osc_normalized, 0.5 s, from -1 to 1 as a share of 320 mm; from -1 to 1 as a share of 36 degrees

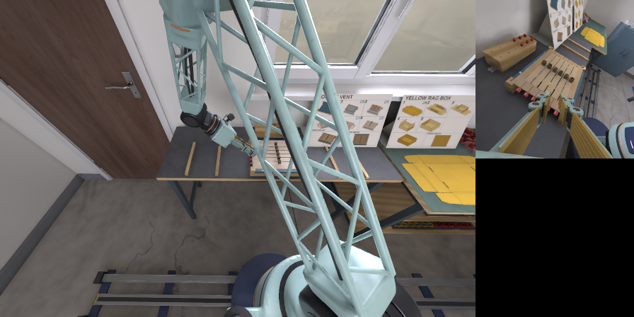R 603 142 110, 6 -70 -71, -92 -32 23, 24. Base. Head 0 50. Camera 57 210 707, 64 0 -77, 0 -100 0

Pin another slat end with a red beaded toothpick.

[0.160, -0.168, 0.047, -0.106, 0.679, 0.914, 0.73, 0.000, 0.000, 0.000, 0.000, 0.000]
